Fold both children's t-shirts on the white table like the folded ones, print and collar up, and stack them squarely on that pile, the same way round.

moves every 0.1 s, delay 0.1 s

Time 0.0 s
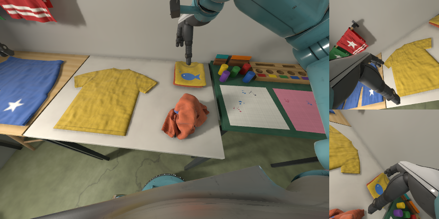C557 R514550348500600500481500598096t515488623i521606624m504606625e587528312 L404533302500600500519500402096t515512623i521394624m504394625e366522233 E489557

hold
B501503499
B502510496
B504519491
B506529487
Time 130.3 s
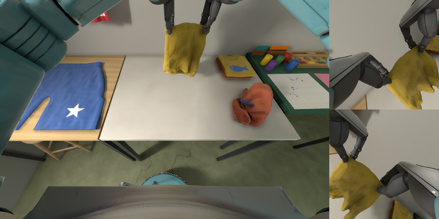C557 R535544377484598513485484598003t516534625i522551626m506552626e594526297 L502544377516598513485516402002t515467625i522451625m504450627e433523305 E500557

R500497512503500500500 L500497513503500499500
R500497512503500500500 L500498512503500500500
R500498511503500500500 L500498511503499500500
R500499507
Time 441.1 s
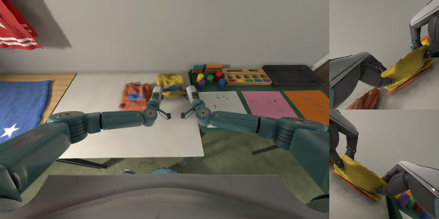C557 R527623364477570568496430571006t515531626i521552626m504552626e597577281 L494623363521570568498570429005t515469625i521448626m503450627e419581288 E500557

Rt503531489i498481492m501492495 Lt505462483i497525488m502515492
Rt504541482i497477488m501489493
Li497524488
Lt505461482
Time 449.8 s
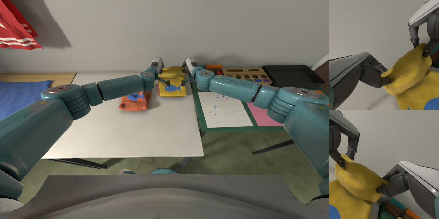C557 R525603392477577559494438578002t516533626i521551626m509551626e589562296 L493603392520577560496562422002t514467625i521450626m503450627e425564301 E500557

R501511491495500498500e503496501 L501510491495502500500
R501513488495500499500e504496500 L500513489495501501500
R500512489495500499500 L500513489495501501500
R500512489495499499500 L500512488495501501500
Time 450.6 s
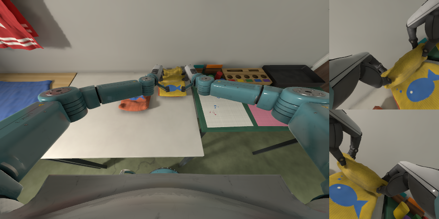C557 R526612384479585549491448585002t516533626i521551626m509550626e591561295 L493612383520584550493552415002t514467625i521450626m503450627e422566299 E500557

R500510490496499499500 L500510490496501501500
R500510491496499500500 L500510491496500501500
R500510492496500500500 L500509492496500501500e499499501
R500509493497500499500 L500509493e498499501
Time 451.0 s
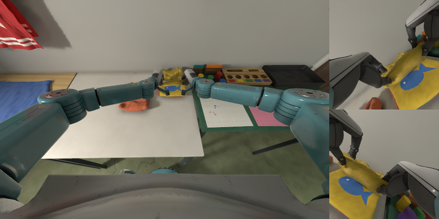C557 R526617380479587544490453588003t515533626i521550626m509550626e592562295 L493617379520587545492547412002t514468625i521450626m503450627e421567299 E500557

R500508493497499499500 L500508493497501500500
R500507493497499500500 L500507493497501500500
R501506494498500500500 L500506494497500501500
R501504496
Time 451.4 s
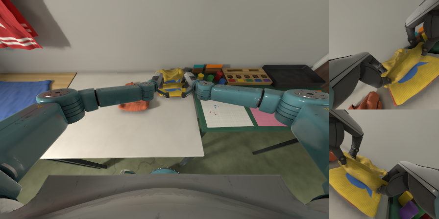C557 R526620376480589540489457590002t515533626i521550626m508550626e593562294 L493620376520589541491543410002t514468625i521450626m503450627e420567299 E500557

R500502498499500500500
hold
hold
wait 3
R500499500t504535485i498481491m496490494 L500500499t504466486i498519491m502510494
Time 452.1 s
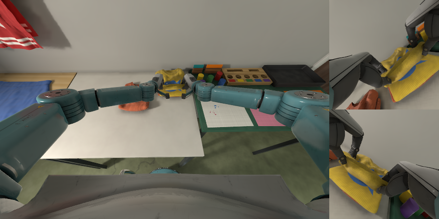C557 R526621375480590539489458590002t515533626i521550626m508550626e593562294 L493621375519590539491541409002t514468625i521450626m503450627e421567299 E500557

Rt501511496i500502500m496506499 L500499499t502489496i500498499m501491499
R500498499t500484499i501529502m499529501 L500498498t500517500i500473501m500468501
R500498498t501473499i500532501m500531501 Lt501526499i500464500m499463500
R500497498t501468499i499529498m500525499 L500498498t501531499i499467498m499471498
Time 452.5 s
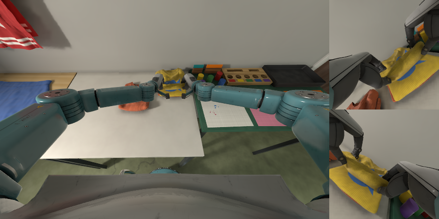C557 R526621375480590539489458590021t515529625i522564628m504566627e593562294 L493620374519590539491541409022t515472625i521437627m504432628e420567299 E500557

R500497498t500483499i499517497m499515498 L500497498t500517499i500483498m500488497
R500497498t500495499i500507498 L500497498t500505499i500495499
R500497497m500504500e502495501 L500497497
R500496496t500501500 L500496496t500499500m500501500
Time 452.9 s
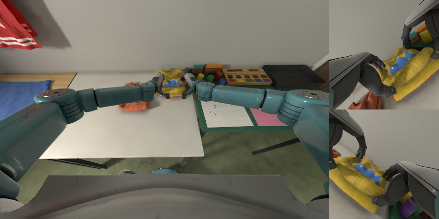C557 R526619374480590539489458590066t515506624i521587625m504587625e594561293 L493619373519590539491541409067t515494624i521412625m504413625e420566299 E500557

R500495496 L500495495i500501500
R501495495 L500495495
R501495494 L500494495
R500493493 L500493494
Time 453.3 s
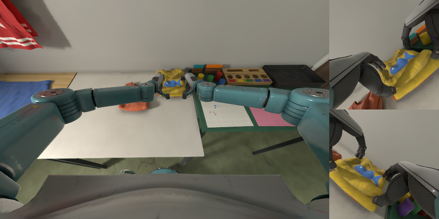C557 R526617372480590539489458590066t515507624i521587625m504587625e596560293 L493617371519590539491541409065t515494624i521413625m504413625e418566298 E500557

R499491492 L500491492
R500489492 L500489491
R500488491 L499488491
R499487490 L498487490
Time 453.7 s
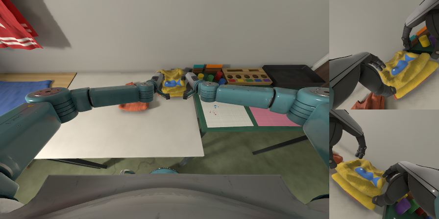C557 R526613368480590539489458590065t515507624i521587625m504587625e598558292 L493613368519590539491541409065t515494624i521413625m504413625e416565298 E500557

R498487489 L496487489e490492500
R497487488 L493487488e487492498
R495488486 L490489486e484494496
R492490485 L485490485e480495494
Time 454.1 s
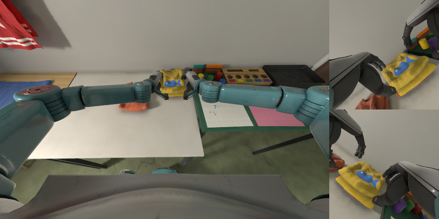C557 R525608363480590539489458590065t515507624i521587625m504587625e601556291 L491608363519590539491542409065t515494624i521413625m504413625e412562298 E500557

R490492485 L480492485500500500500e477495492
R488494486 L476494486e475494489
R488496487 L475497487
R492498492 L484499492
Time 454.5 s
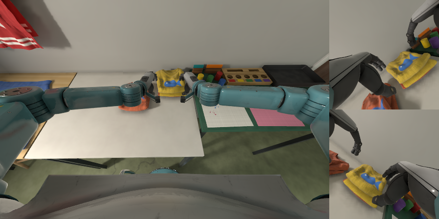C557 R521605357480590539489458590065t515507624i521587625m504587625e601555292 L482604357519590540491542410065t515494624i521413625m504413625e402560294 E500557

hold
hold
R500500500 L501499500
R498500499t500504500i500496500m500497500 L499499499t500496500i500504500m500503500
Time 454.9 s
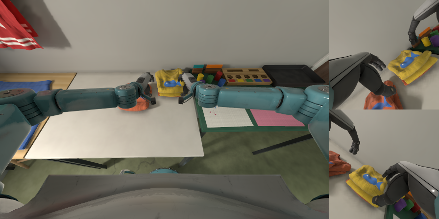C557 R519604356480590539489458590065t515507624i521587625m504587625e600556292 L479604355519590539491542409065t515494624i521413625m504413625e398560292 E500557

R492500497499499499500t500509500i500491500m500492500 L494500498499500500500t500491500i500509500m500508500
R486500496t500512500i500488500m500488500e490498508 L487501496498501500500t500498500i500504500m500505500
R481501494498499500500t500505500i500497500m500499499 L482501494498501500500t500491500i500506500
R477501493497499500500t501515498i500491499m500496499 L481501492497501500500t500499500i500502500m500502500
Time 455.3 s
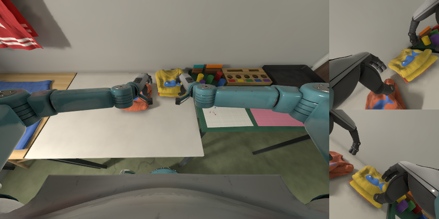C557 R515604354480590538488459591047t515516624i521577625m504578626e598556294 L475604354519591538490540409054t515488624i521419625m504419625e396559291 E500557

R476502492497499499500t500502500i500497500m500496500 L479501492497501500500t500496500i500505500m500505500
R474502491497499499500t500501500m500496500 L477502492497501501500t500497500i500504500e481490487
R471503491496499499500t500499500i500500501m500500501 L475503491496501501500t500496500m500505500e481489486
R470503491496499499500t501513498i500492499m500497499 L474503491496501500500m500501500e480490484
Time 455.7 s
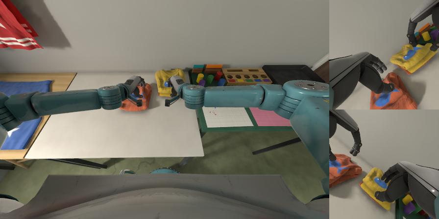C557 R504605351480592533486464592040t515520624i521574625m504576625e590557298 L466605350519592534489536407045t515484624i521424625m504424625e388556285 E500557

R469504491496499499500t500499500i500501500m500499500 L473505490496501500500t501485498i500510499m500505499e481491483
R468504490496498499500i500502500 L473505490496501501500t500499500i500501500m500501500
R467505489495498499500e470501508 L471505490495502502500t500494499i500504500m500503500
R466506489494498498500e467500508 L470506490494502502500t499506501i500495501m500499501
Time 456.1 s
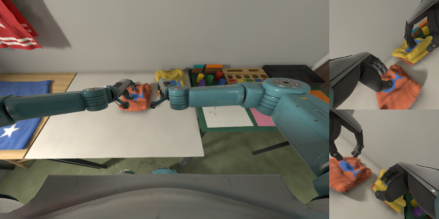C557 R491607346481595527483470594038t515521624i521573625m504575625e578559302 L455607346519594528487530406033t516476624i521429625m504427625e379552278 E500557

R465507490494498498500e467502506 L470508490494502502500
R467509490494498498500e468504503 L472509491494502502500i500497500
R471511492495498498500e472503501 L476510493494502502500m500499500
R476512494495498499500 L481511494494502502500
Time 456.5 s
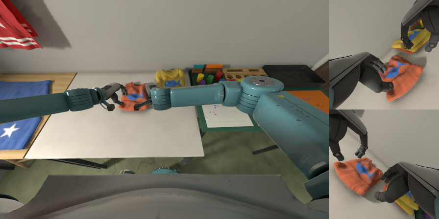C557 R476611341484597518480479596040t515519624i521574625m504575625e564559304 L442611341517597519483521404039t515480624i521426625m504426625e373547270 E500557

R482513497495498499500 L486513497495502501500
R487514499496499499500 L490515500496501501500
R492516500497499499500 L494517500496500501500
R495517500 L497518500497500501500
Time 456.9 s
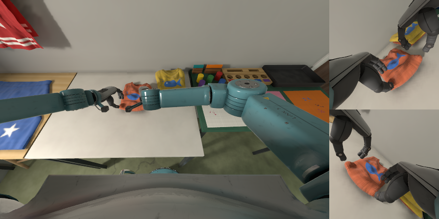C557 R469617340485598511478486596040t515519624i521574625m504575625e555561304 L436617340515598511481514403040t515481624i521426625m504426625e371546267 E500557

R497511501499500500500 L499511500
R499504500 L500504500
R500500500
hold
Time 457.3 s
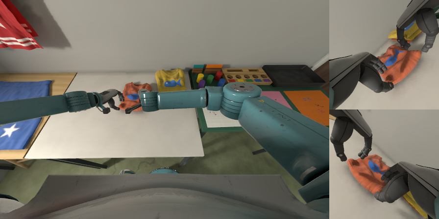C557 R468621340486599509477488597040t515519624i521574625m504575625e553564303 L436621340515598510481512403040t515481624i521426625m504426625e372547268 E500557

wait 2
R499515502 L499515501
R499529503e494511495 L498529503
R499531503e493511494 L498531503
R499524503 L499524502
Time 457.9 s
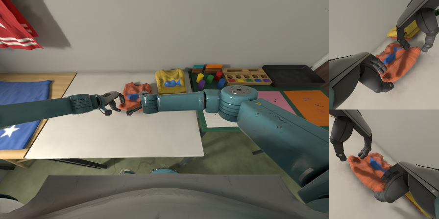C557 R468627341486599509477488597040t515519624i521574625m504575625e552566301 L435627340515598510481512403040t515481624i521426625m504426625e373550269 E500557

R500513501 L499513501
R500505500
hold
L500500500
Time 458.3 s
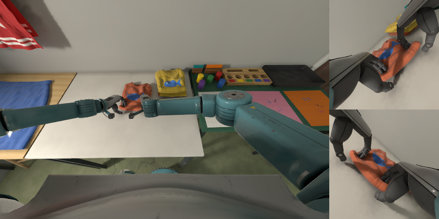C557 R468633341486599509477488597040t515519624i521574625m504575625e550569300 L435633341515598510481512403040t515481624i521426625m504426625e375554270 E500557

Rm500499500
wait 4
L500501500
Rm500500501
R500501500 L500501500
R500502500 L500502500
Ri500501501 Lm500499500
